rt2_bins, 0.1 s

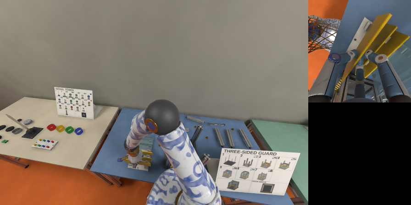R 248 316 95, 1 -1 -100, 100 1 1, 1, tips 0 -12 147, 6 4 146, -6 4 146. Base. Camera 23 165 853, 73 12 -67, 16 -99 0

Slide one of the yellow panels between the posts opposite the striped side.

0 128 128 142 129 128 128 255 128 128 128 128 128 128 128 128 128 128 128 128
